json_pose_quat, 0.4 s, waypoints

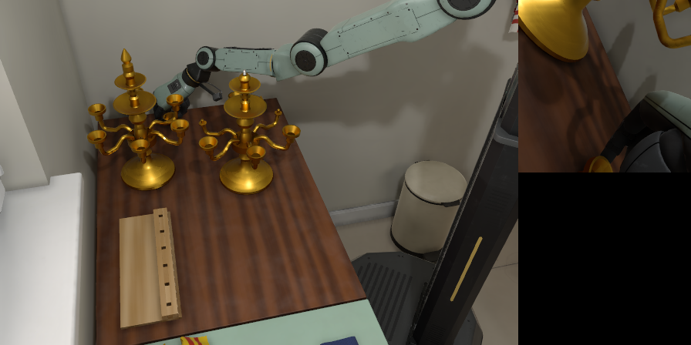R 865 36 34, 34 -22 -91, 57 82 2, 28, tips 20 21 148, 20 84 150, 8 52 90, -13 49 79. Base. Camera 12 1094 1009, 33 -66 -68, -89 -45 0
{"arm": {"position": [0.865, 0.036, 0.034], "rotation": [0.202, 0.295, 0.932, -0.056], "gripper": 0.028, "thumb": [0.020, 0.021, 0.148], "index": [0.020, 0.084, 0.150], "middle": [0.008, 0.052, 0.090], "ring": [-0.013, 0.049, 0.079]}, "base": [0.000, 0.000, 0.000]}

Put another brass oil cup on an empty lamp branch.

{"arm": {"position": [0.865, 0.035, 0.038], "gripper": 0.011, "thumb": [0.021, 0.031, 0.147], "index": [0.021, 0.078, 0.149], "middle": [0.008, 0.051, 0.082], "ring": [-0.013, 0.049, 0.074]}, "base": [0.000, 0.000, -0.001]}
